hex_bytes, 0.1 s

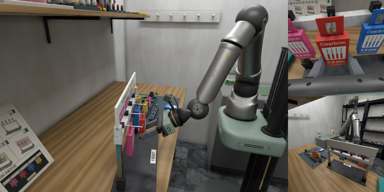R 5 409 625, -86 50 9, 10 0 99, 51. Base. Camera 573, 0 38 92, 100 -1 0

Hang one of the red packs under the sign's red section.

81980087380080080091C800800800
